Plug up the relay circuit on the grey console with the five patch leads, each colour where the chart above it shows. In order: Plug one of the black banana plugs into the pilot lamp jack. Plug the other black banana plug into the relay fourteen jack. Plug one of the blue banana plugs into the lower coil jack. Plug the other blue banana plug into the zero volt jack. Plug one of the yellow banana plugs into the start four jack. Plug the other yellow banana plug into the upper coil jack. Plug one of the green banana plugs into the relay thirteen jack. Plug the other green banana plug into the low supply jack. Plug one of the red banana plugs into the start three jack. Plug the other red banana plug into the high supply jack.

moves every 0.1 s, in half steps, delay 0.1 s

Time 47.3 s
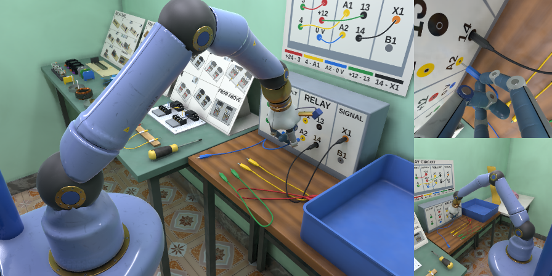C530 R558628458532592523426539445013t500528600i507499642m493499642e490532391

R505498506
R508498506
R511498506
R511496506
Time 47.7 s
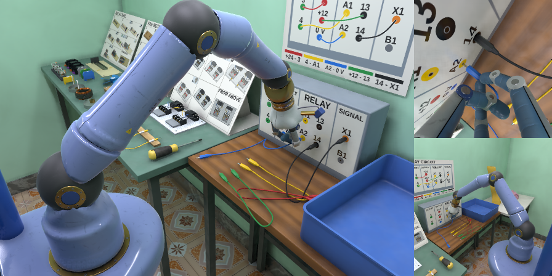C530 R560628460532592524427540444012t500528600i507500642m493500642e491533392

R511496509
R511496509
hold
R505498503
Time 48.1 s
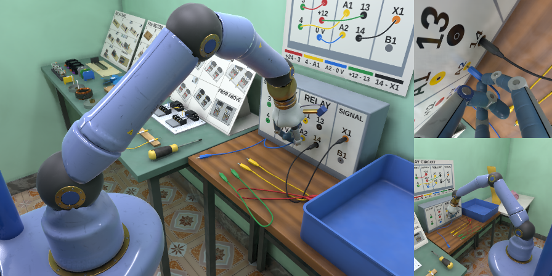C530 R561628461532592523427539444013t500528600i507503643m493503643e492535392

hold
hold
R508498506
R514496509
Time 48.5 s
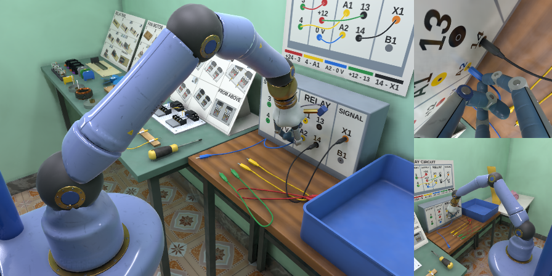C530 R562628461532592523427539444014t500528600i507504643m493503643e492535393

R516496512
R519496512
R519498512
R516500512
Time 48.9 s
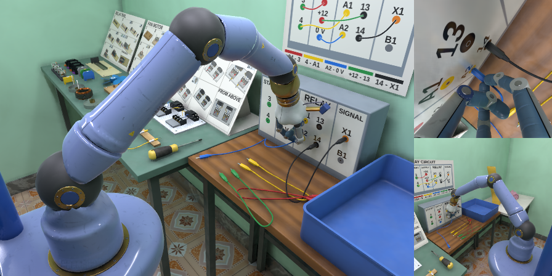C530 R564627462531592523427539444017t500528601i507508643m492508644e494537394

R514498509t500500499m516490489
Ri485488489
Ri485488489m516489489
Rt500500501
hold
R504502502
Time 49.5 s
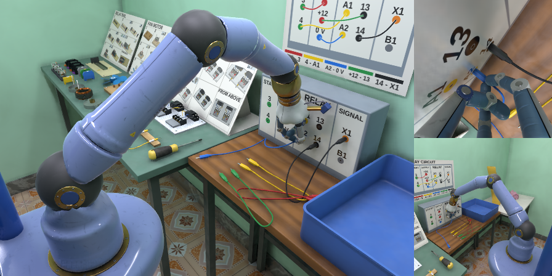C530 R564627463531592523427539444019t500528600i507509644m493510644e494537394

R496504496
R492504494
R492504494
R496502496
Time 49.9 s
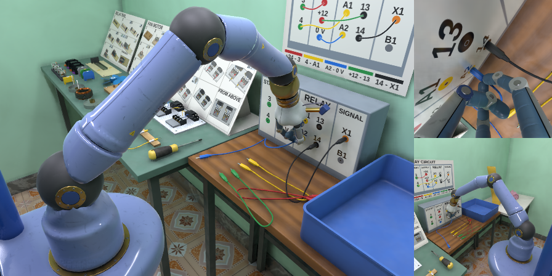C530 R562628462532592524427540444013t500528601i508503643m493503643e493535393

hold
hold
Ri503503500m496503500
Ri508505499m492505499
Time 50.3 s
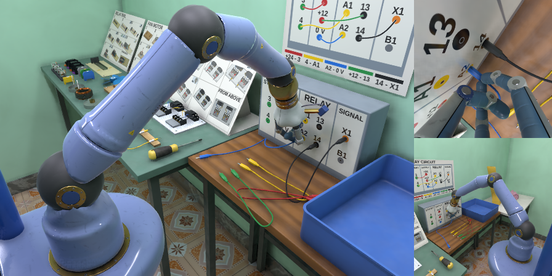C530 R562628461532592524427540444013t500528601i508501642m493501642e493535393

Rt500500501
Ri509505499m492505499
Rt500500501i507505503m493505503
Rt500500501i503504504m497504504
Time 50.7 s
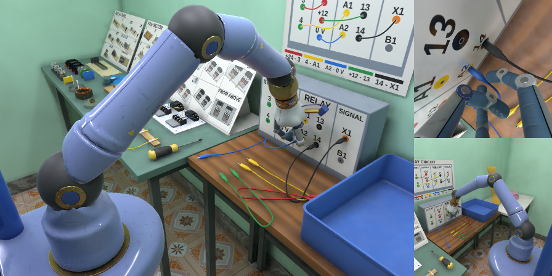C530 R562628461532592524427540444027t500528602i517507641m484507642e493535393

Ri499502504m500502504
Rt500500499i498501503m501501503
Rt500500498
Rm501500501
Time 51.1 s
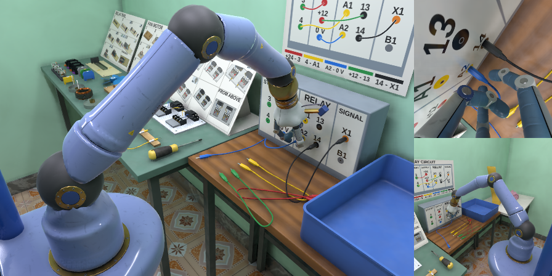C530 R562628461532592524427540444029t500528600i517510646m483510647e493535393

hold
hold
R493488498498500504500t500500501
R482474498497502511500t500500502
R460466501496512517500
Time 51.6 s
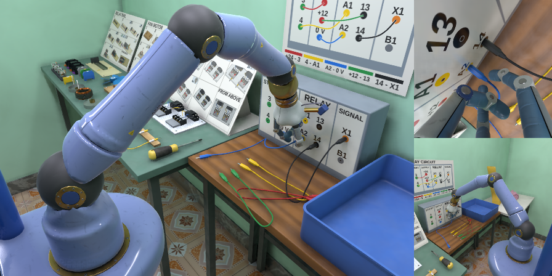C530 R560625461529593522425536444028t500528601i516510647m484510647e492534392

R443466505497524524500
R440476508498542528500
R449486506503558530500
R456494505501568528500
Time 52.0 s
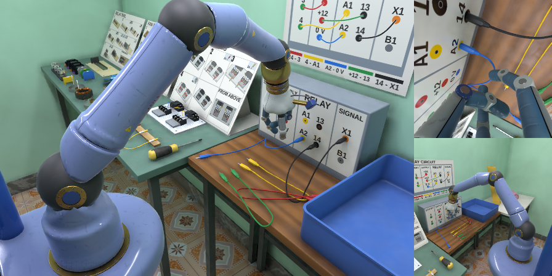C530 R548620462517597517407521469028t500528602i516510647m484510647e488531394

R460496503500570527500
R461498505499570525500
R463500504499572525500
R463502504496572522500
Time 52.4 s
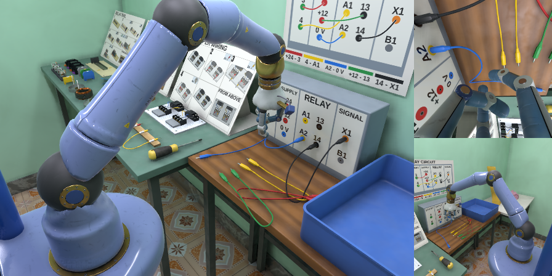C530 R540620463505599512402503521028t500528602i516510647m484510647e486531398

R463502504493574522500
R463502506492574521500
R464504505490572519500
R464504505488572519500
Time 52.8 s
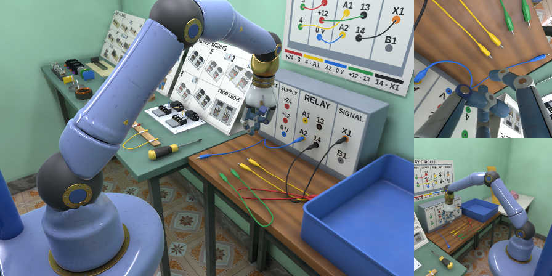C530 R532621464495600506428492569028t500528602i516510647m484510647e483532403

R466504504486572518500
R464506505485574516500
R463508506482574516500
R464508508481572514500
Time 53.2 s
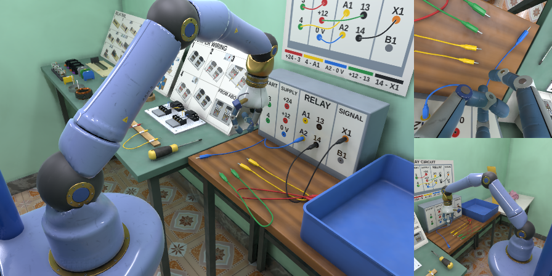C530 R523622465485599501475495597028t500528602i516510647m484510647e482533408

R467508508481572514500
R466508507478572514500
R465510509474572513500
R465510512472570511500
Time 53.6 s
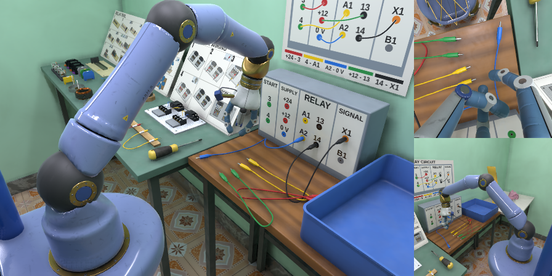C530 R516624467474597496528511595028t500528602i516510647m484510647e480536413

R465512509472568511500
R467516511471570510500
R467520511468568509500
R465524512465566509500
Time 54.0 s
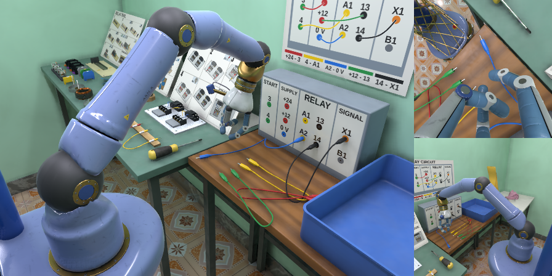C530 R508627469464593492568532565028t500528602i516510647m484510647e479540419

R468530512465562509500
R471538512468548509500
R477544510475534508500
R486540505485518508500
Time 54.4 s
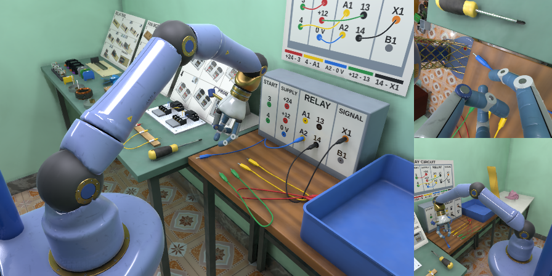C530 R502635472454587486583548528028t500528602i516510647m484510647e480549425

R493530501495506507500
R499516501
R500506500
hold
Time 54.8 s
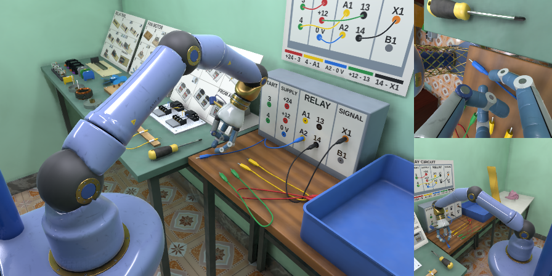C530 R501639472451586485582552524028t500528602i516510647m484510647e482552427

hold
R489506497500498500500
R479516495
R479520495
R486522496
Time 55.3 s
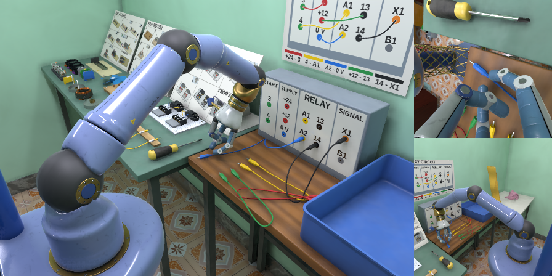C530 R498641472451586485582552525028t500528602i516510647m484510647e481551427

R492520497
R496516498
hold
R497506500i501501501
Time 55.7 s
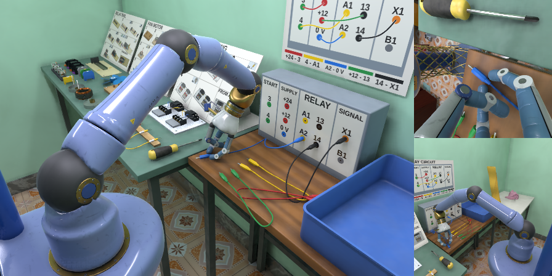C530 R497644471451586485582551525027t500528602i516508646m484508646e481552427

Ri501502501m498503501
Ri502504502m498505502
R499504499i491497500m509498500
Ri484493492m516493492
Ri485493492m515493492
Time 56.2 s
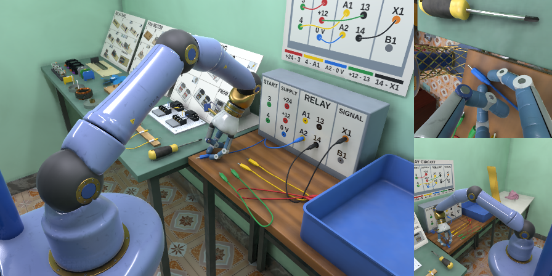C530 R497644471451586485582551525023t500528602i513507646m487507646e480552427

Rm511495493
Ri492499497m508499497
Rm508501497
hold
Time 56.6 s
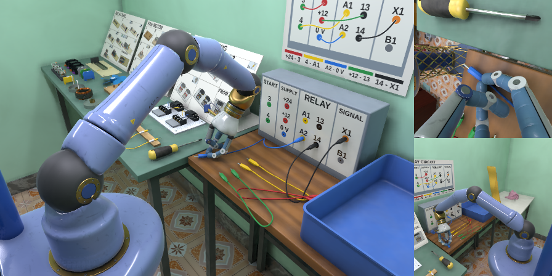C530 R497645471451586485582552525013t500528602i507502643m492503643e480552428

hold
hold
hold
Rt500500499i484492488m516492488
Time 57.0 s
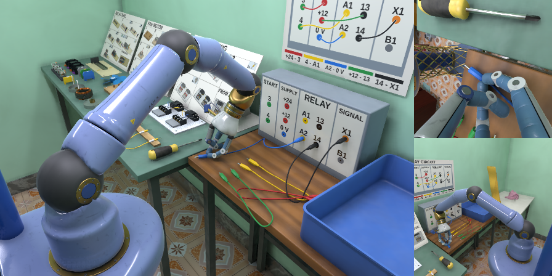C530 R497645471451586485582552525014t500528602i507503644m493504643e480552427

hold
Rt500500501i484493489
Rt500500501i484498490m516497490
Ri484500491m516499491
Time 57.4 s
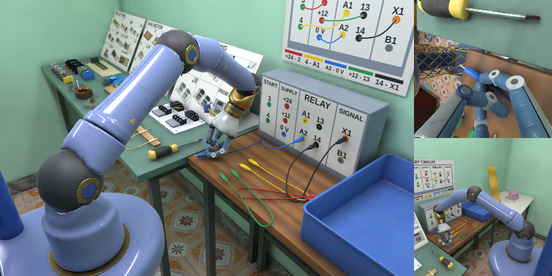C530 R497645471451586485582552525013t500528602i507498642m493498641e481552428

hold
hold
hold
hold
R500488500500500497500
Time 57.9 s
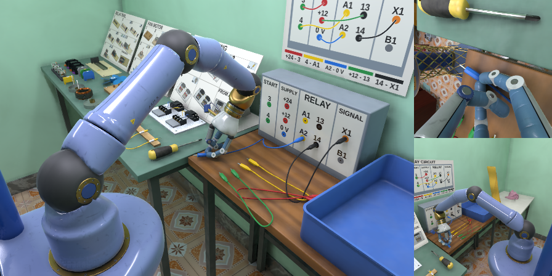C530 R497645471451586485582552525013t500528602i507498642m493499642e481552428

R501472499500500494500
R507450499499508490500
R513436499497518484500
R518438500490536480500e464456487
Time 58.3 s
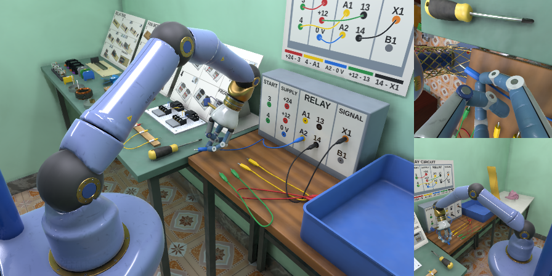C530 R498636471456589487587545519013t500528602i507498642m493499642e477544425

R523448498484552476500
R524460500483560475500
R525468501483564475500
R525476501484568476500
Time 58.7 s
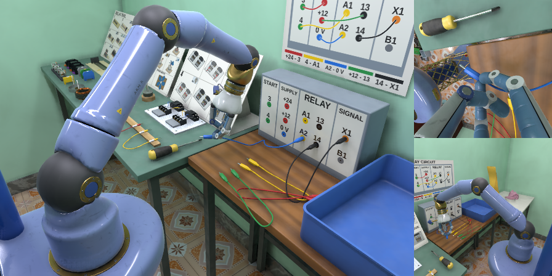C530 R504627471468594493593529476013t500528602i507498642m493499642e470538423

R525480501486570478500
R528482502487570479500
R528486502490570480500
R530490500493572480500
